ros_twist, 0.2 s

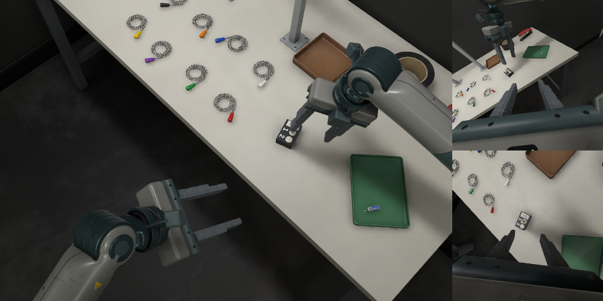R 599 -598 97, 26 9 -96, -79 -55 -27, 68. L 579 -324 175, -15 -77 -62, -92 34 -21, 58. Camera 345 -110 1019, 33 -31 -89, -69 -73 -1

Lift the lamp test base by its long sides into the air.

right_twist: {linear: {x: 0.086, y: -0.040, z: -0.039}, angular: {x: 0.08, y: 0.45, z: -0.39}}
right_gripper: {position: 0.068}
left_twist: {linear: {x: -0.052, y: -0.156, z: -0.059}, angular: {x: -0.36, y: 0.33, z: 0.52}}
left_gripper: {position: 0.058}
